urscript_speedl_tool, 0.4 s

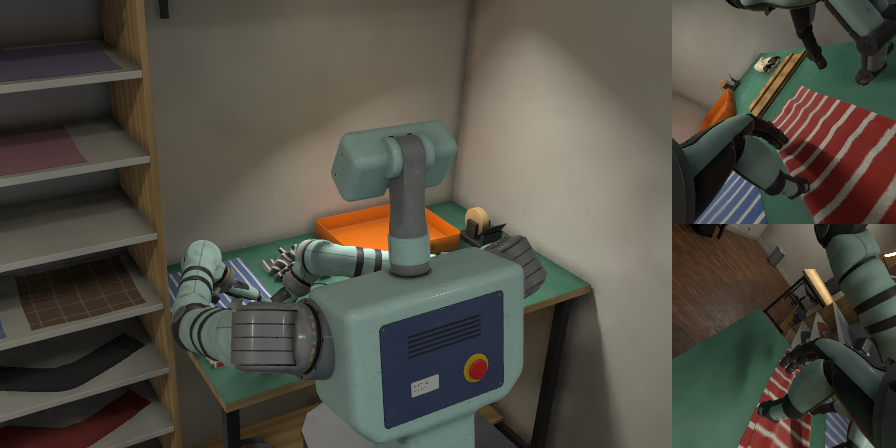R -115 957 1385, -6 100 8, -89 -2 -46, 52, tips 13 7 104, 18 72 105, 3 72 105. L -181 988 1488, 1 100 0, -91 1 -42, 52, tips 12 -7 104, 18 -71 105, 4 -72 105. Base. Camera 1013, 1 44 90, 100 -2 0

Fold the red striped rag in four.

speedl(in_tool([-0.029, 0.017, 0.054, -0.01, -0.05, 0.02]), a=5) # right
rq_move(88) # right
set_thumb([0.000, 0.000, 0.000]) # right
set_index([0.000, 0.000, 0.000]) # right
set_middle([0.000, 0.000, 0.000]) # right
speedl(in_tool([-0.025, 0.008, -0.005, 0.02, 0.00, -0.12]), a=5) # left
rq_move(90) # left
set_thumb([0.000, 0.000, 0.000]) # left
set_index([0.000, 0.000, 0.000]) # left
set_middle([0.000, 0.000, 0.000]) # left
set_base([0.000, 0.000, 0.000])
